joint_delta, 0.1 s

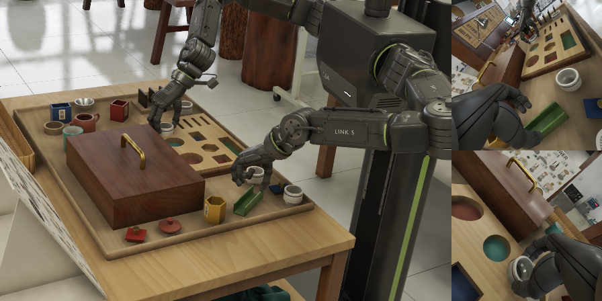R joints 106 43 -125 113 52 -44 69, 532 -132 848, 1 -2 -100, 94 35 0, 37, tips 13 15 104, 20 64 105, 5 65 105, -9 36 47, -19 35 43. L joints 108 74 -122 128 78 -38 10, 429 213 865, 0 0 -100, -69 73 -1, 39, tips 13 -14 105, 20 -65 105, 5 -65 105, -8 -34 56, -18 -32 50. Torso joints 642. Base. Camera 978 1397 1614, -33 -82 -46, -94 33 9

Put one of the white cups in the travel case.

R497500500499496501502485t500510498i500495500m500494499r500500500l500500500 L485492495491490516497501t500500500i500500500m500499500r500500500l500500500
